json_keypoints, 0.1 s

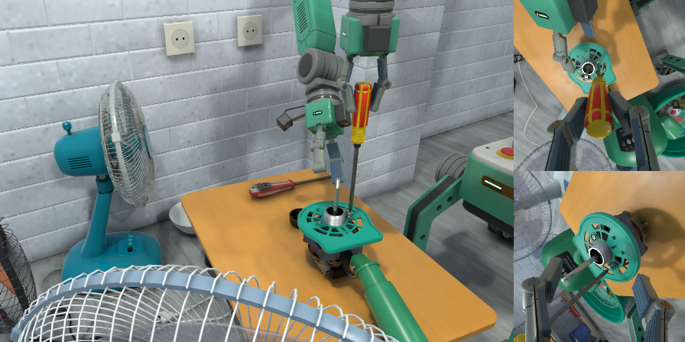R 495 -142 410, 29 64 -71, -73 -33 -60, 80. L 486 -85 561, 0 2 -100, -93 36 1, 24. Base. Camera 936 429 788, -40 -79 -46, -89 46 0
{"right": {"points": [459.3, -218.0, 495.5, 531.3, -125.0, 439.9, 458.1, -158.6, 379.8]}, "left": {"points": [486.4, -87.3, 680.7, 465.5, -77.0, 560.9, 506.1, -92.9, 560.4]}, "base": [0.0, 0.0, 0.000]}

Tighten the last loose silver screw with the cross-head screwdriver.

{"right": {"points": [459.3, -218.4, 495.4, 531.4, -125.3, 440.0, 458.2, -158.8, 379.8]}, "left": {"points": [486.5, -86.4, 681.0, 474.8, -86.2, 561.2, 494.6, -83.0, 560.9]}, "base": [-0.1, 0.1, 0.000]}
